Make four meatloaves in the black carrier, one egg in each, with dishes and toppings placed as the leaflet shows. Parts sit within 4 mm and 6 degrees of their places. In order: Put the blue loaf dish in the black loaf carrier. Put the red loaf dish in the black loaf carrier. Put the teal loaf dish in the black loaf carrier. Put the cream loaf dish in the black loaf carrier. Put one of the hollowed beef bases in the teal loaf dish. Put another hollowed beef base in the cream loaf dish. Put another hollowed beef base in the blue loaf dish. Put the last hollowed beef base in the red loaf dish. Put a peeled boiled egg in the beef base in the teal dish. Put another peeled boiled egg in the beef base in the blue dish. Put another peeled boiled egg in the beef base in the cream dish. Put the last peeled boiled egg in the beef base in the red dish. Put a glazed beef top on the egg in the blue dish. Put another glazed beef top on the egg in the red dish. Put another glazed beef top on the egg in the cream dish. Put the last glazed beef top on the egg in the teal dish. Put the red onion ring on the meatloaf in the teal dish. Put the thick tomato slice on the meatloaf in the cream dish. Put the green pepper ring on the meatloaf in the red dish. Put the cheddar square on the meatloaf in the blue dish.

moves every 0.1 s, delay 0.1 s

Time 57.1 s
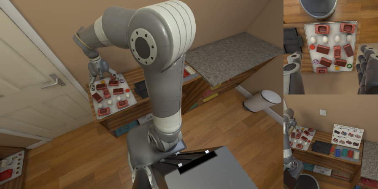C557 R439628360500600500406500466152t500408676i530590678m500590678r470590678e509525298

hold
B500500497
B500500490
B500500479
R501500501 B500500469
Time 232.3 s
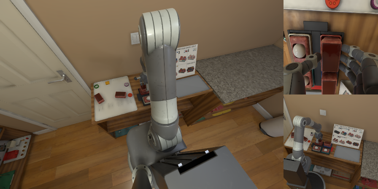C557 R510678387500600499472501596049t500463676i530535678m500535678r470535678e512535322

hold
hold
R500499500
hold
Rt500504500i500498500m500498500r500498500
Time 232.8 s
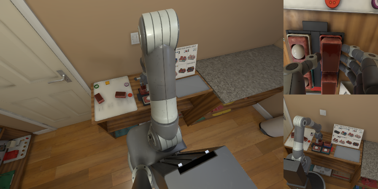C557 R510679387500600500472500596049t500463676i530535678m500535678r470535678e512535322

R500500500t500499500i500499500m500499500r500499500
Rt500498500i500502500m500502500r500502500
Rt500497500i500503500m500503500r500503500
Rt500497500i500504500m500504500r500504500
Rt500494500i500506500m500506500r500506500
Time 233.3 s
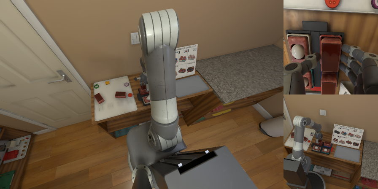C557 R510679387500600500472500596054t500460676i530537678m500537678r470537678e511535322

R500496500t500495500
R500490500r500504500
R496484499
R489480497500501500500
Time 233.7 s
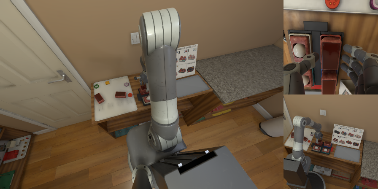C557 R510676387500600500472500596064t500455676i530542678m500542678r470542678e512534321

R478481495500504500500
R466484493500506500500
R458489491500506500500
R454493489500507500500
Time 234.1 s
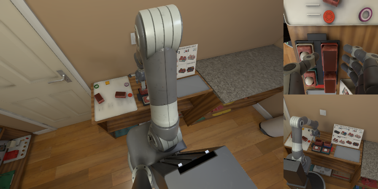C557 R498668385500600500479500598064t500455676i530542678m500542678r470543678e510531314

R452497489500508500500
R451500489499508500500
R452504489499508501500
R453507489500507501500
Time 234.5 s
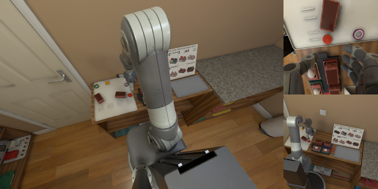C557 R477667380501600500491500600064t500455676i530542678m500542678r470543678e502531311

R455510490500507500500
R459514491500506500500
R466518493501505501500
R477519495501504501500
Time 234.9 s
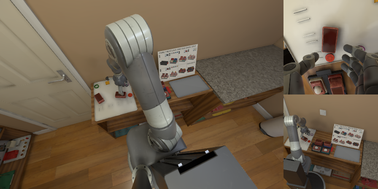C557 R457673376501600500501500600064t500455676i530542678m500542678r470543678e493535312

R486517496500502501500
R493514498500501501500
R498510499
hold
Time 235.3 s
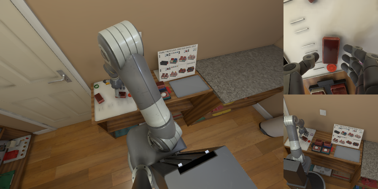C557 R452680374500600500505500600064t500455676i530542678m500542678r470543678e486539314

R500500500
hold
hold
R500505500
R500510500
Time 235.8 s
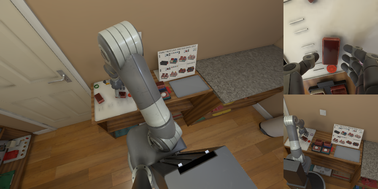C557 R452680374500600500504500600064t500455676i530542678m500542678r470543678e486540315

R500513500
R500514500
R500512500
R500508500
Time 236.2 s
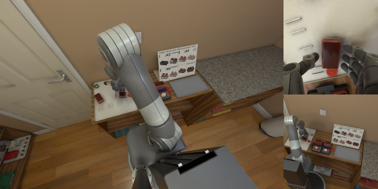C557 R451686374500600500504500600064t500455676i530542678m500542678r470543678e484542318

hold
hold
hold
Rt500505500i500495500m500495500r500495500
hold
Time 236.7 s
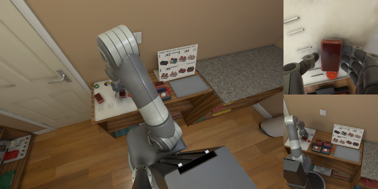C557 R451688374500600500504500600064t500455676i530542678m500542678r470543678e483543318

Rt500505500i500495500m500495500r500495500
Rt500506500i500495500m500495500r500495500
Rt500506500i500495500m500494500r500495500
Rt500506500i500495500r500495500
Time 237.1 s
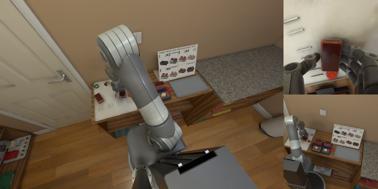C557 R451688374500600500504500600054t500460676i530537678m500537678r470538678e483543318

Rt500502500i500499500m500499500r500499500
Rt500505498i500499499m500498499r500498499
Rt500508498i500497499m500497499r500497499
Rt500509498m500496499r500496499
R500497500i500495499m500495499r500495499
R500492500
R502485500
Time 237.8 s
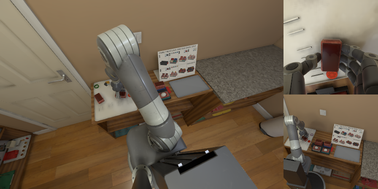C557 R451687374500600500504500600050t500463676i530536678m500535678r470536678e483543318

R504478499m500495499
R511473498500499500500
R520471497500497500500
R530473495499495500500
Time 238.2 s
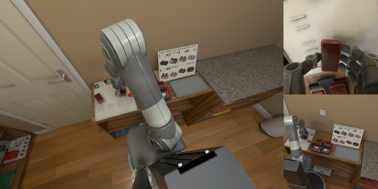C557 R455677374500600501503499600049t500463676i530535678m500535678r470535678e488538314

R540476493499494499500
R545481492500494499500
R548486491500494500500
R550490491499493500500
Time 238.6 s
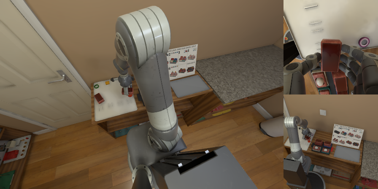C557 R473667370500600501494499600049t500463676i530535678m500535678r470535678e501530306

R550493491499493499500
R550497491499493499500
R550501491500493499500
R548504492500493499500
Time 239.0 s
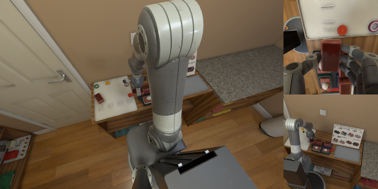C557 R495665366499600500483500598049t500463676i530535678m500535678r470535678e512525300

R543506492500494499500
R535509493499495499500
R528512495499496499500
R520513497500498499500
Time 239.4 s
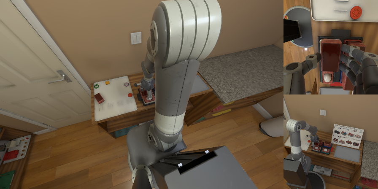C557 R513668363500600500474500597049t500463676i530535678m500535678r470535678e518524298

R511512498
R504508499500499500500
R501503499
hold
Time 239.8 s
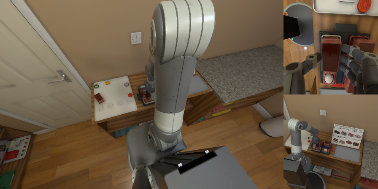C557 R517673362500600500472500596049t500463676i530535678m500535678r470535678e518525302

hold
R500503500
R500507500
R500510500
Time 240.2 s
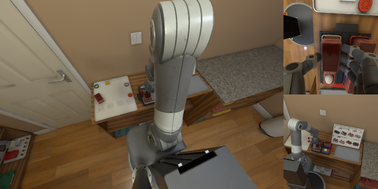C557 R517674362500600500472500596049t500463676i530535678m500535678r470535678e518525303

R500511500
R501509500
R500505500
hold
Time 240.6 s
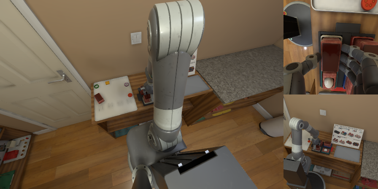C557 R518679362500600500472500596049t500463676i530535678m500535678r470535678e517527307

hold
R500500500t500506499i500497500m500496500r500497500
R500500500500501500500t500502500i500499500m500499500r500499500
Rt500499500i500501500m500501500r500501500
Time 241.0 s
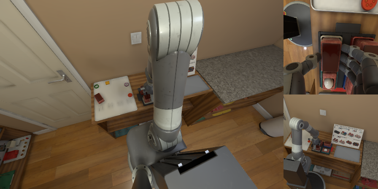C557 R517679362500600500472500596049t500462676i530535678m500535678r470535678e517527307

Rt500498500i500502500m500502500r500502500
Rt500497500i500504500m500504500r500503500
Rt500496500i500505500m500504500r500504500
Rt500493500i500505500m500506500r500506500
Rt500495500i500504500
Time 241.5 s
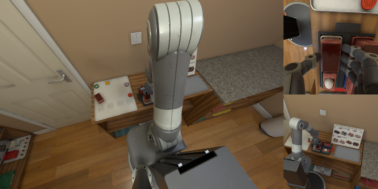C557 R517679362500600500473500596056t500459676i530539678m500539678r470538678e517527307

hold
hold
R500493500t500496500i500504500m500504500r500504500
R499486500t500488500i500512500m500512500r500512500
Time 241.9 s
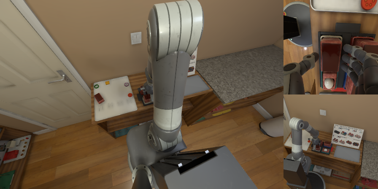C557 R517679362500600500473500596064t500455676i530542678m500543678r470543678e517527307

R490483500500499500500t500480500i500520500m500520500r500520500
R478483501500498500500i500518500
R465486501500497500500
R457489501500495500500
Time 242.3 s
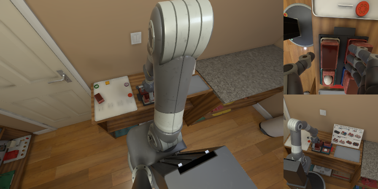C557 R512672362500600500471500596096t500440677i530559678m500559679r470559678e517525301

R451491501500495500500
R448493501500495500500
R447496501500494500500
R448497501499494500500e479505505
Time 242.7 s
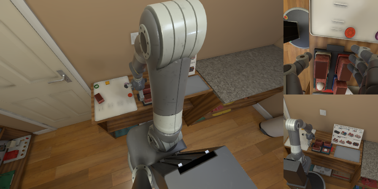C557 R491668363500600500464500593104t500435676i530563678m500563678r470563678e512525299

R448498502500495501500
R447499502500495501500
R448500501500495501500
R448501501500494501500
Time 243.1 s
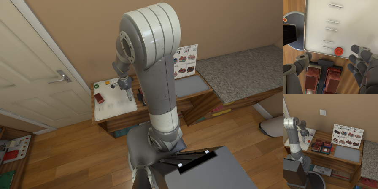C557 R468667363501600500456500590105t500435676i530563678m500563678r470563678e503528303

R447502501500494501500
R447503501500495501500
R448504502500495501500
R448505501501494501500
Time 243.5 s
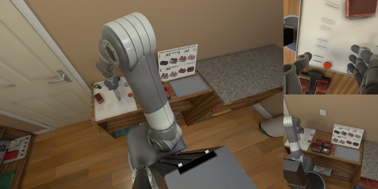C557 R444668364501600500449501586105t500435676i530563678m500563678r470563678e491534307

R448507501501494501500
R449509501500495501500
R453511501500495500500
R457513501501495500500
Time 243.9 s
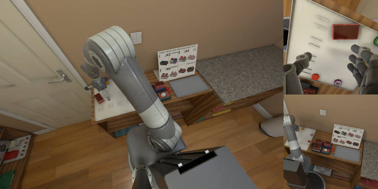C557 R421671365500600500442501581105t500435676i530563678m500563678r470563678e479542312

R466514501501497501500
R475515501500498501500
R486514501500498501500
R493512500
